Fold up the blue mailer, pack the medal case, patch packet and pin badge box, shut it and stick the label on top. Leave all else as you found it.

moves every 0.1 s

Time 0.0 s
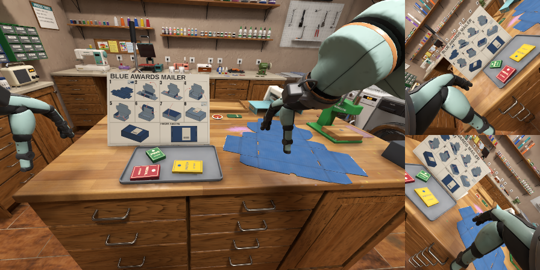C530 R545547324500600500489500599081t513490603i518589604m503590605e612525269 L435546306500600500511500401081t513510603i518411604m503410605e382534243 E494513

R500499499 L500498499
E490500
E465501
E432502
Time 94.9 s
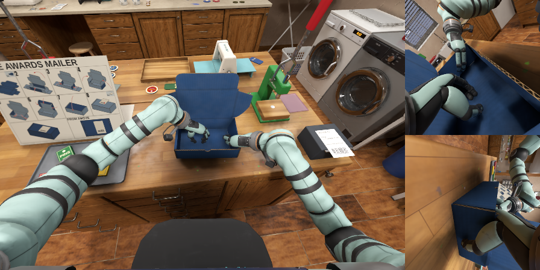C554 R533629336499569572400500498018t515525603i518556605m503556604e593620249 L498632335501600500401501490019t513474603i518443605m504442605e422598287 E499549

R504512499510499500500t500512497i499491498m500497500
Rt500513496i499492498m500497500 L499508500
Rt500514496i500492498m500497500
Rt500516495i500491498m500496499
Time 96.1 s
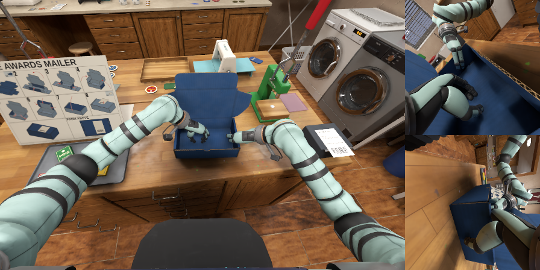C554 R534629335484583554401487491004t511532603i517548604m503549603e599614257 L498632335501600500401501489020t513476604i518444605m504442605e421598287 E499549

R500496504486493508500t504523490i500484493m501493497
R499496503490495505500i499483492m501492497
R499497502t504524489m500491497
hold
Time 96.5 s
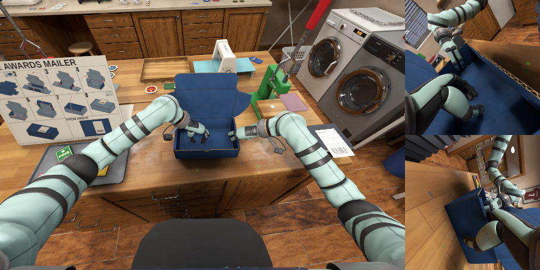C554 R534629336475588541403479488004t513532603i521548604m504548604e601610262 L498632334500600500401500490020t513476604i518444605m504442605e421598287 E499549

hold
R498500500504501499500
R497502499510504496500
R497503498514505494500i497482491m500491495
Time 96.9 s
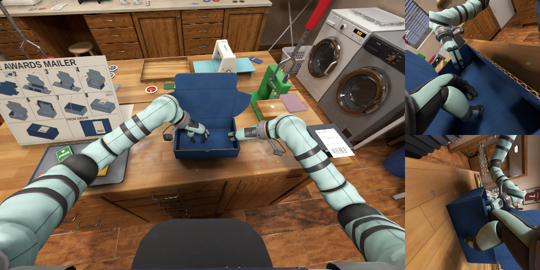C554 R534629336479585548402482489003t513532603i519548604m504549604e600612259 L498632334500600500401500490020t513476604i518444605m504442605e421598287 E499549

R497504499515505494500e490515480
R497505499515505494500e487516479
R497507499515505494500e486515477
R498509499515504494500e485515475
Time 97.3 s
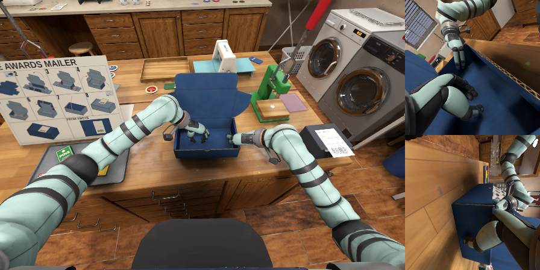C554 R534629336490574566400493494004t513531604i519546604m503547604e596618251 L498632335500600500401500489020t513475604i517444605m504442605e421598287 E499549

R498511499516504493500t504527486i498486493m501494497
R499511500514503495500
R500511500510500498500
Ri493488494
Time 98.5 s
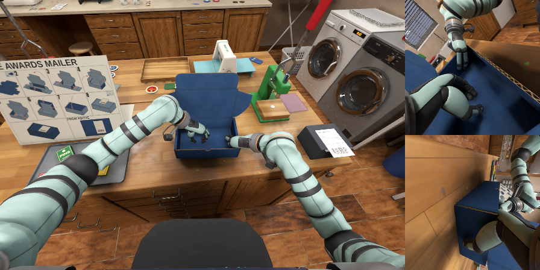C554 R534629336499567574400500499009t513527604i524548604m504549604e592621247 L498632335501600500401501489020t513475603i517443605m504442605e421598287 E499549

Rt500492500i499509501m500509501
Rt500492500i497509501
Rt499495500i496507501
Rt500499500
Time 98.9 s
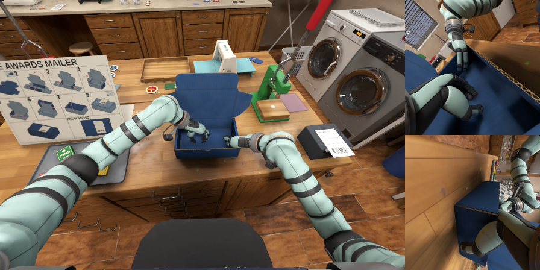C554 R534629336499567574400500499025t513519604i522557605m504557605e592621247 L498632335501600500401501489020t513475603i517443605m504442605e422598287 E499549

Ri497501500
Ri497501500m500501500
R502505502502499500500
R502499502495499500500
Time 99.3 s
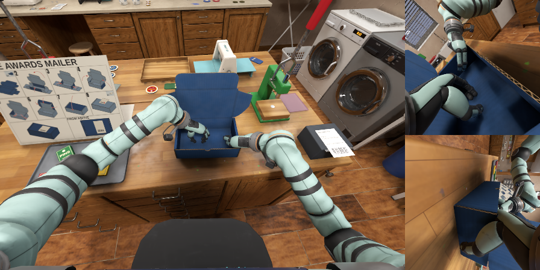C554 R534629335500571571400501499026t513520604i518559605m503559605e592621248 L498632335501600500401501489020t513475603i517443605m504442605e421598287 E499549

R501489504491498501500
R500479504488499501500
R499473502486500501500
R499471502485500500500e508478535
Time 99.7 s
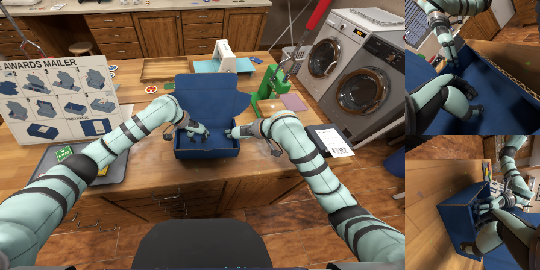C554 R533621335499584555400500498026t513520604i518559605m504559605e596614260 L498632334500600500401500490020t513476604i518444605m504442605e421598287 E499549

R499470503484500500500e507474537
R499470503484500500500e508470536
R500479502488500500500e506477525
Re502491510
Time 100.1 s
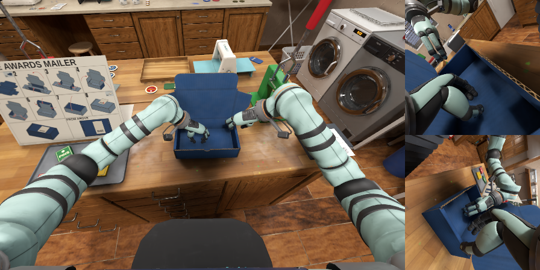C554 R533611336499593537400500498026t513520604i518559605m504559605e599603274 L498632334500600500401500490020t513476604i518444605m504442605e421598287 E499549

R500498500
hold
R499499500
hold
R500495500500501500500 L497501500t499504501i500497501m500499501
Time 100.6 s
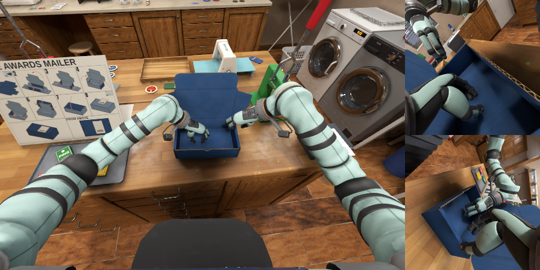C554 R533611336499593537400500498026t513520604i518559605m504559605e600602275 L498632334500600500401500490020t513476604i518444605m504442605e421598287 E499549

R502483498498505501500 L498480500t499512502i500490502m500492502
R504475497497509503500 L496459499500499500500t500521501i500481501m500482501
R505480494496513504500 L488452495500495500500t500524500i500477500m500477500
R507488492496515505500e506500494 L478458490500490500500i500483499
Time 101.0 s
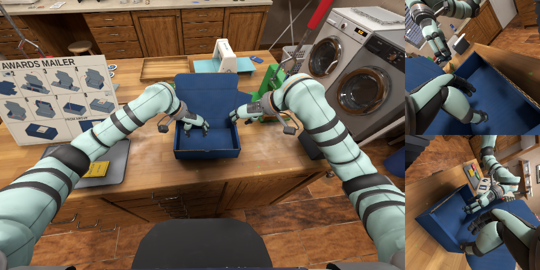C554 R535603334500594533401496511026t513520604i518559605m504559605e603598275 L495618333500600500401500486055t513494605i518426607m504427606e416591288 E499549

R508493493496516505500e504503491 L468475487500485500500
R507495494495516505500 L462492486500482500500m500497499e466500478
R507496495495516505500 L460499487500482500500e467503474
R507496495495516505500 L460502488499482500500e467501472
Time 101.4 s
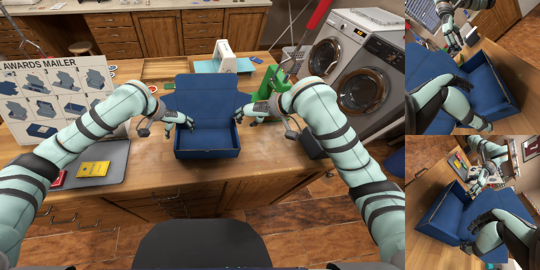C554 R539601332500596527407490536026t513520604i518559605m504559605e606599272 L480612328500600501408500462074t512504605i518418606m503418605e401589281 E499549

R508496495495516505500 L461503488499481500500e469499470
R509496494495516505500 L461503487500481501500e470497468
R508495494496516505500 L461502486500482501500e472495468
R508496494496516505500 L461502486499482500500e474494467
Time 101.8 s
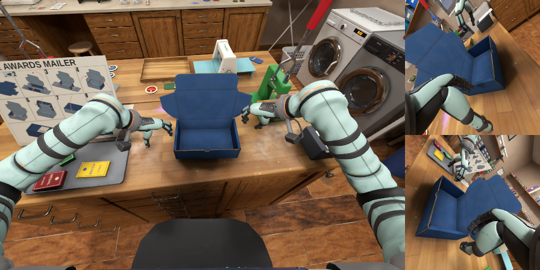C554 R543600329498598519420487559026t513520604i518559605m504559605e609599268 L463613323500600501423500437074t512504605i518417606m503417605e387588266 E499549

R508496494495516505500 L461503486499481500500
R508495494495516505500 L461503487500481501500
R509496495495516505500 L461502487500482501500
R508496495496514505500 L462502487500482501500
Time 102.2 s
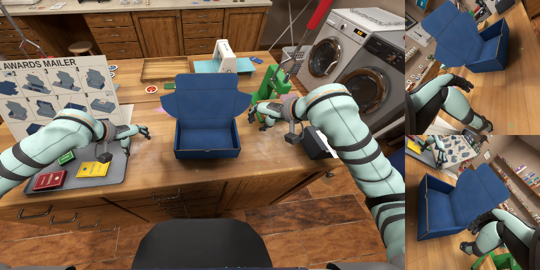C554 R546598327494599513439486578026t513520604i518559605m504559605e613597266 L445615317500600500444500417074t512504605i518417606m503417605e377583250 E499549

R504497497498508502500 L462502487500481501500e486489465
L461502487500481500500e489489465
R500499499500500500500 L461503487500481500500e490486466
L461503487500481501500e492486467
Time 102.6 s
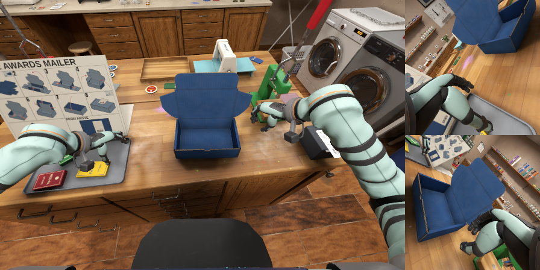C554 R547597326493599511445486582026t513520604i518559605m504559605e613597266 L428616311501600500470501405074t512504605i518417606m503417605e371577234 E499549

L462502486500481501500e495488468
L462502486499481501500e497491469
L461502487499481501500e500495472
L466502489500484501500e501497475
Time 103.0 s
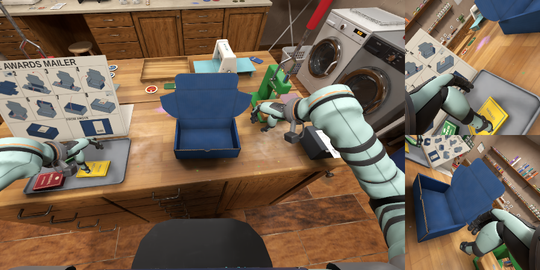C554 R547598327493599512444486582026t513520604i518559605m504559605e613597266 L411617306500600500499500400074t512504605i518417606m503417605e370572220 E499549

L481501493500491501500
L494500497
hold
hold
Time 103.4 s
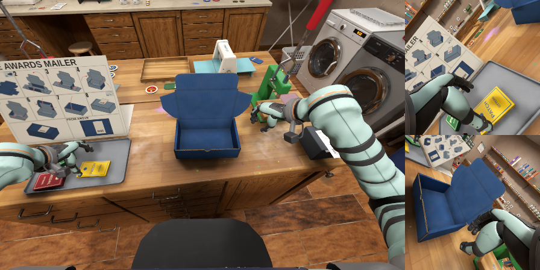C554 R547598327493599511444486582026t513520604i518559605m504559605e613597266 L406618304500600500507500400074t512504605i518417606m503417605e370572217 E499549

hold
hold
R502498498 L501498498
hold
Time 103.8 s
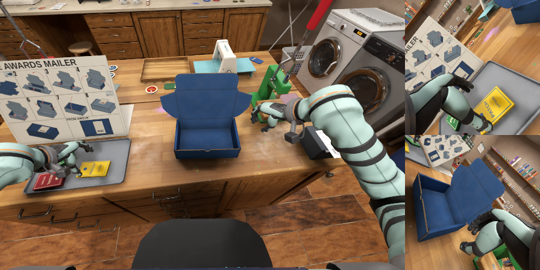C554 R548598326493599512444486582026t513520604i518559605m504559605e614597265 L406618304500600500507500400074t512504605i518417606m503417605e370572216 E499549

R502499498
hold
hold
L500506498501500495500
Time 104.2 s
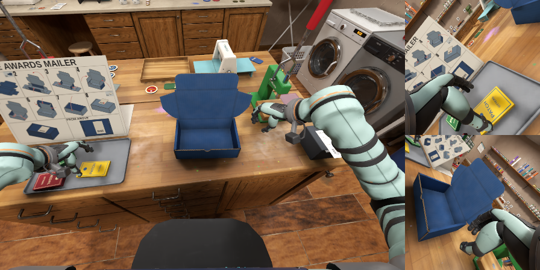C554 R548598326493599511444486582026t513520604i518559605m504559605e614597265 L406618304501600500507500400074t512504605i518417606m503417605e370572216 E499549

L499514498501500490500
L499517497501500488500
L499516497501500489500
L500514498
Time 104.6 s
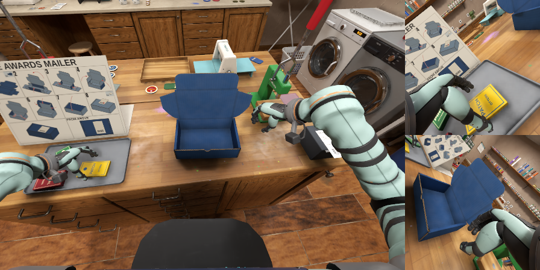C554 R548598326493599512444486582026t513520604i518559605m504559605e614597265 L406626303517599501507500400074t512504605i518417606m503417605e373578211 E499549

L501512499500500498500
L501511500
L501510499
L500505499
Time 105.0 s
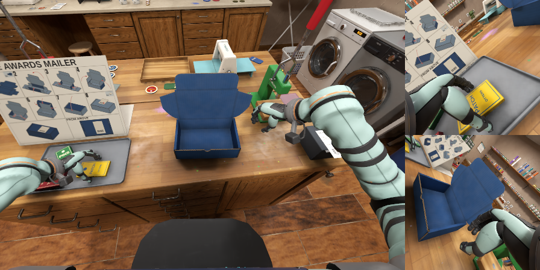C554 R548598326493599511444486582026t513520604i518559605m504559605e614597265 L406631304518598501507500400074t512504605i518417606m504417605e374581210 E499549

hold
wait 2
Lt500498500i500502500m500504501
Lt500496500i500504500m500506501
Lt500496500
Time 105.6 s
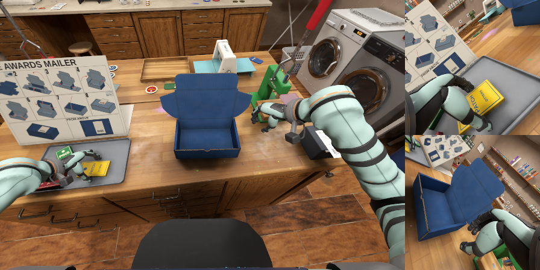C554 R548598326493599511444486582026t513520604i518559605m504559605e614597265 L406631304518598502507501400071t513502605i518420606m504418605e374582211 E499549

Lt500496500i500504500
Lt500496500i500504500
Lt500496500i500504500m499505500
Lt500496500i500504500
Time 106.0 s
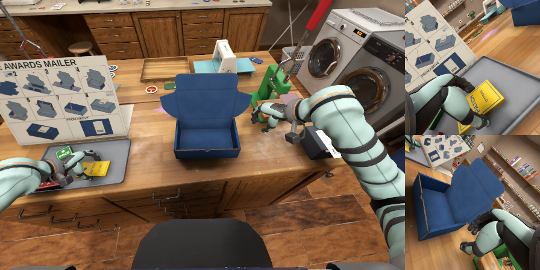C554 R548598326493599511444486582026t513520604i518559605m504559605e614597265 L406631304518598502506501400061t513497605i518425606m504421605e374582210 E499549

Lt500496500i500504500m500505500
Lt500496500i500504500m500505500
Lt500501500i500499500m500505500
Lm500505500
Lm500505501
Lm500505501
Lt500501500i500499500
Lm500505500
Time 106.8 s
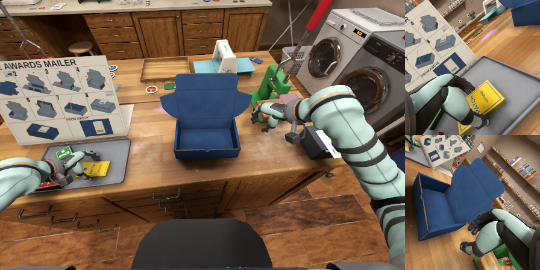C554 R548598326493599511444486582026t513520604i518559605m504559605e614597265 L406631304518598502507501400058t513496605i518425606m504426605e374582210 E499549

Lm500505500
Lt500501500i500499500
Lt500498500i500501500m500501500
Lt500491500i500505500m500502500
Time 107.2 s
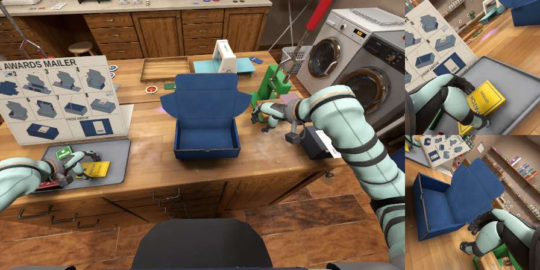C554 R548598326493599511444486582026t513520604i518559605m504559605e614597265 L406631304518598502506501400058t513497605i518425606m504428605e374582210 E499549

Lt501485500i500509500m500505499
Lt501484499i500509500m500506499
Lt501484499i500510500m500509499
hold
Li499510499m500510499
hold
L501496498
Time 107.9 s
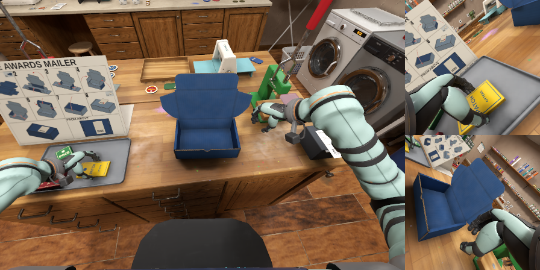C554 R548598326493599511444486582026t513520604i518559605m504559605e614597265 L406631304518598501507500400053t513494605i517429605m504429605e374582210 E499549

L500478498
L502458500t500483498m500508499
L515457505
L528466511500501500500e492486528
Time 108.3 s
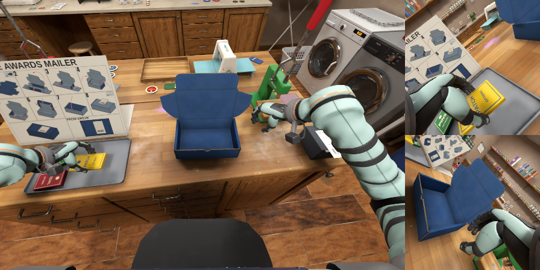C554 R548598326493599512444486582026t513520604i518559605m504559605e614597265 L410616306518598501506500400053t513494605i517429605m504429605e371572214 E499549

L538479517e495497540
L545489520e500506550
L547493520e506515553
L547494520e512522553
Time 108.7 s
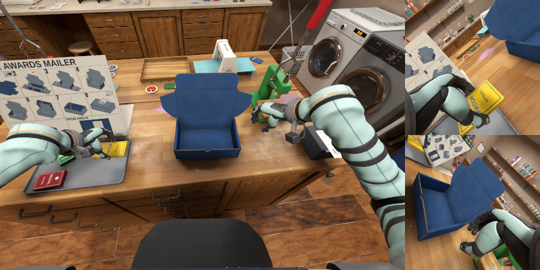C554 R548598326493599511444487582026t513520604i518559605m504559605e614597265 L429612314517599501506500400053t513494604i517429605m504429605e370574234 E499549

L547494520e519525554
L548493520t499483499i500508500e524524554
L548493520501501500500e529521553
L548494520
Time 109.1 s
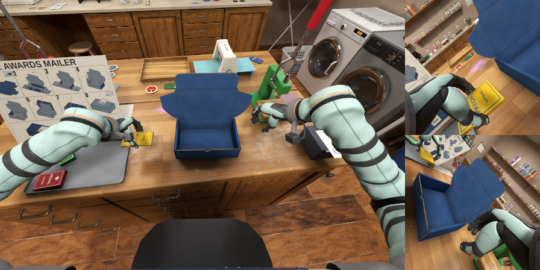C554 R548598326493599511444487582026t513520604i518559605m504559605e614597265 L450610324517599501505500400053t512494605i517429606m504429605e381584258 E499549

L548494519500501499500
L547494518
L548495514
L550496509501501500500
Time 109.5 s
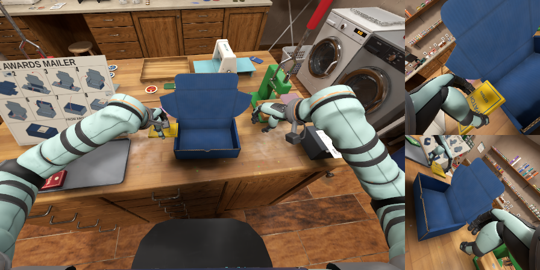C554 R548598326493599511444487582026t513520604i518559605m504559605e614596264 L472608331517598500504500400053t512494605i517429606m504429605e397589278 E499549

L551497505
L549500502
L542512500
L532525499
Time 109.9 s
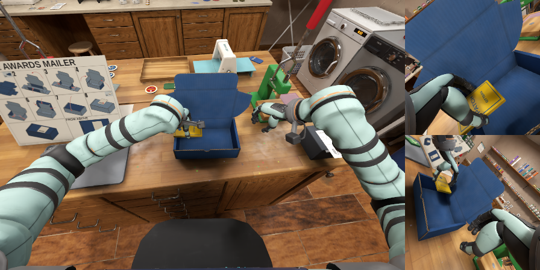C554 R548598326493599511444486582026t513520604i518559605m504559605e613597264 L492612333517599501504500400053t512494605i517429606m504429605e415591289 E499549

L517538499
L504544499
L498533498
L497517498
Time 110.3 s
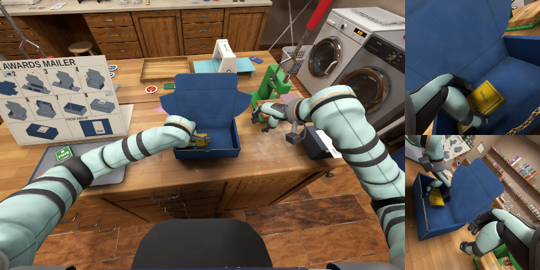C554 R548598326493599511444486582026t513520604i518559605m504559605e614597265 L495627333517599501504500400053t512494605i517429606m504429605e419599285 E499549

L498511499
L499509499
L499504499
hold
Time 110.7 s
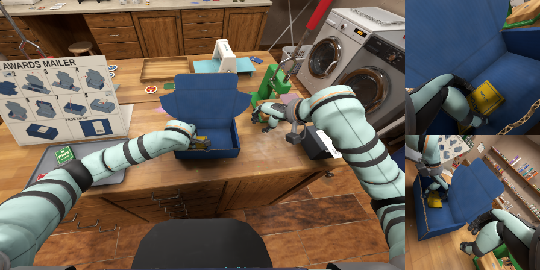C554 R548598326493599511444486582026t513520604i518559605m504559605e613597264 L495631333517598501504500400053t512494605i517429606m504429605e418600283 E499549

L499499499
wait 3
L499498499
hold
hold
L499499499t501487499i500506499m500506499
Lt500496500i500502500m500502500
Lt500501500i500499500m500499500
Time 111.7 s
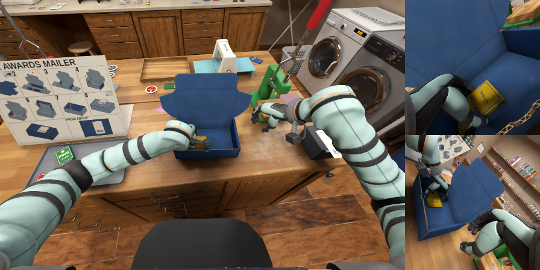C554 R548598326493599511444486582026t513520604i518559605m504559605e614597265 L495631333517598501504500400054t512495604i517429605m504429605e418600283 E499549

L499498499t500501500i500499500m500499500
Lt500501500i500498500m500498500
Lt500502500i500497500m500498500
Lt500504500i500495500m500494500
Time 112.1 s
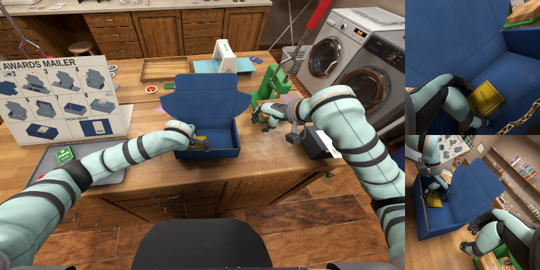C554 R548598326493599511444486582026t513520604i518559605m504559605e614597265 L494631333517598501504500400059t512497604i518426605m504426605e418600283 E499549

hold
Lt501502500i500497500
hold
L499495499
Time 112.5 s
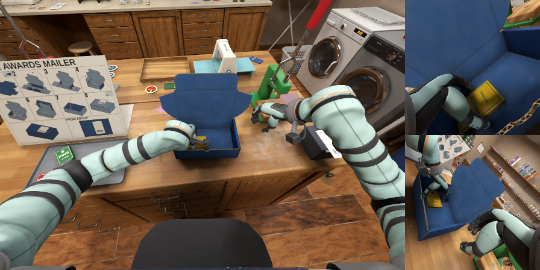C554 R548598326493599511444486582026t513520604i518559605m504559605e614597265 L494631333517598501504500400066t513500604i518422605m504422605e418600283 E499549

L499476499
L498456499
L489452498
L477457497e482479507
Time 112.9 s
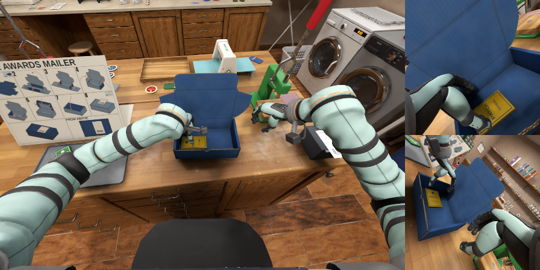C554 R548598326493599511444486582026t513520604i518559605m504559605e613597264 L491614332518598501504501400066t513500604i518422605m504421605e417596286 E499549

L462470496e468482497
L451484495500501500500
L447494494500503501500
L446498493500505501500
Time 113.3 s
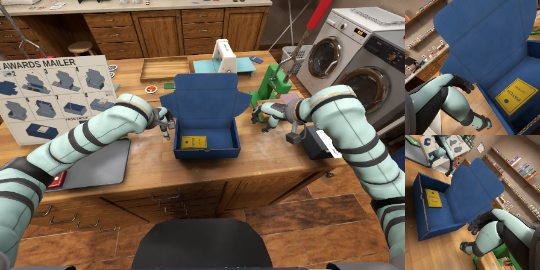C554 R548598326493599511444486582026t513520604i518559605m504559605e614597264 L471608330517598501501501400066t513500604i518422605m504421605e400590280 E499549

L447500493500507502500
L448502493500510503500
L448504492500512503500e464488455
L448505492501513502500e469487454
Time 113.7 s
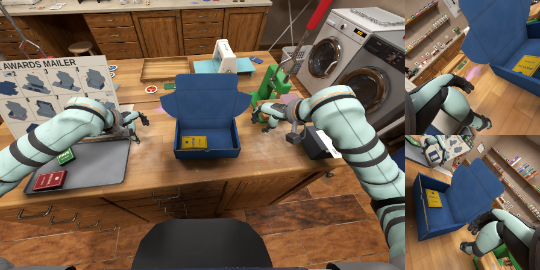C554 R548598326492599511444486582026t513520604i518559605m504559605e614597265 L447610327514599499484501401066t513500604i518422605m504421605e382584262 E499549

L448505492501513502500e474483457
L449505492501514503500e479481461
L449504492501514503500e484481465
L449504492501513503500e488483469
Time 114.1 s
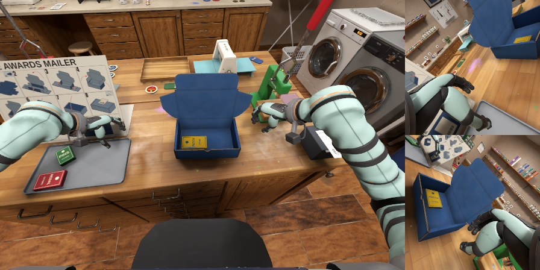C554 R548598326493599511444486582026t513520604i518559605m504559605e614597265 L424612324511599498464502407066t513500604i518422605m504421605e372576243 E499549

L449505492501513504500e491487472
L449505492501514504500e495492478
L449505492501514503500e497496482
L449505492501514503500e499501488
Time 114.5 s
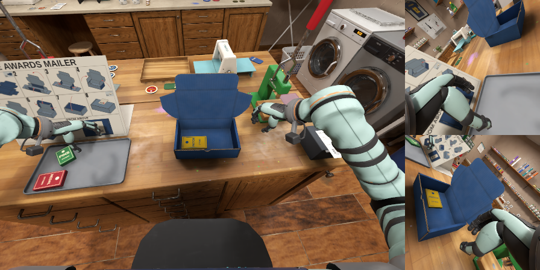C554 R548598326493599511444486582026t513520604i518559605m504559605e614597265 L401615321506600499446502416066t513500604i518422605m504421605e370572233 E499549

L450505492501514504500
L450505492501514504500
L449505492501514504500
L454504492501513503500
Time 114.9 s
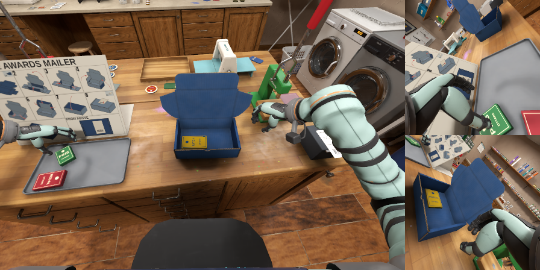C554 R548597326493599511444486582026t513520604i518559605m504559605e614596265 L378617318502600501429502429066t513500604i518422605m504421605e370573231 E499549

L473502494500508502500
L492501497
L501499499
hold
